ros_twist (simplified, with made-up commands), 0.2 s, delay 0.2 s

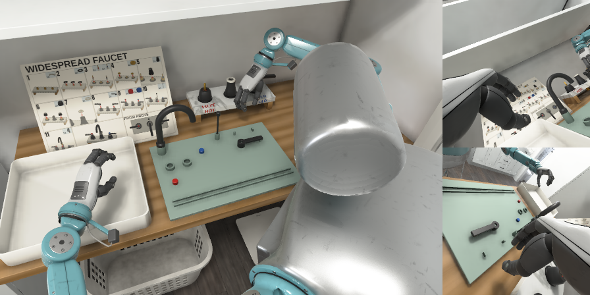R 479 -386 106, 1 -1 -100, 25 97 -1, 36, tips 16 21 124, 21 72 125, 4 73 126. L 588 109 148, 35 -78 -52, -37 39 -84, 40, tips 15 -19 124, 21 -75 125, 4 -74 125. Base. Camera 81 375 709, 40 -60 -69, -82 -57 2

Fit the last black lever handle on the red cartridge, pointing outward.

right_twist: {linear: {x: -0.032, y: 0.073, z: -0.026}, angular: {x: 0.05, y: 0.03, z: 0.74}}
right_gripper: {position: 0.037}
right_thumb: {thumb_x: 0.000, thumb_y: 0.000, thumb_z: 0.000}
right_index: {index_x: 0.000, index_y: 0.000, index_z: 0.000}
right_middle: {middle_x: 0.000, middle_y: 0.000, middle_z: 0.000}
left_twist: {linear: {x: 0.000, y: 0.000, z: 0.000}, angular: {x: 0.00, y: 0.00, z: 0.00}}
left_gripper: {position: 0.040}
left_thumb: {thumb_x: 0.000, thumb_y: 0.000, thumb_z: 0.000}
left_index: {index_x: 0.000, index_y: 0.000, index_z: 0.000}
left_middle: {middle_x: 0.000, middle_y: 0.000, middle_z: 0.000}
cmd_vel: {linear: {x: 0.000, y: 0.000}, angular: {z: 0.00}}
